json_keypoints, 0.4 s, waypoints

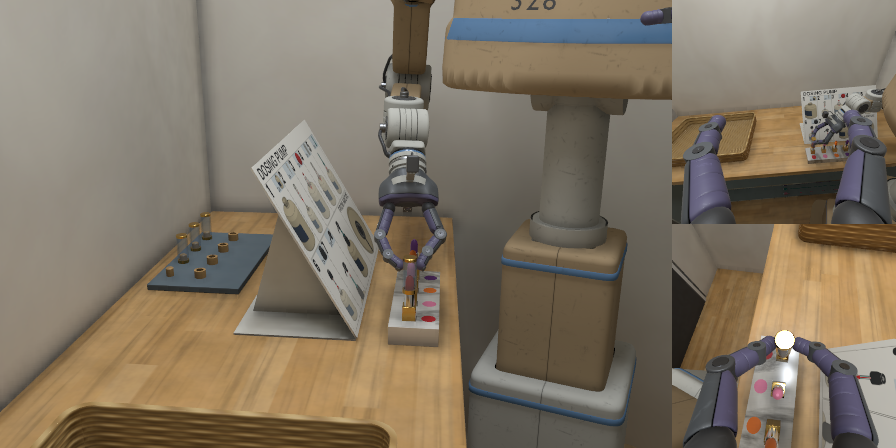R 278 -180 980, 63 28 -72, 41 -91 0, 15, tips 0 -16 146, 0 16 146. L 311 132 1329, 29 -95 -15, -96 -29 -3, 126, tips 0 75 146, 0 -74 147. Base. Camera 1201 169 1354, -85 -43 -30, -45 89 -1
{"right": {"points": [202.4, -214.3, 1066.8, 271.3, -164.3, 980.5, 285.6, -196.2, 980.5], "thumb": [0.0, -15.7, 145.6], "index": [0.0, 15.9, 146.1]}, "left": {"points": [276.0, 245.4, 1346.7, 240.7, 110.9, 1326.6, 380.6, 152.8, 1331.4], "thumb": [0.0, 74.6, 146.0], "index": [0.0, -74.1, 146.5]}, "base": [0.0, 0.0, 0.000]}

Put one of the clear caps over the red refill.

{"right": {"points": [201.6, -215.2, 1047.8, 274.2, -170.9, 962.5, 282.7, -189.7, 962.5], "thumb": [0.0, -1.4, 139.5], "index": [0.0, -6.1, 136.2]}, "left": {"points": [275.1, 245.2, 1346.9, 239.8, 110.7, 1326.7, 379.6, 152.6, 1331.7]}, "base": [0.3, -0.2, 0.001]}
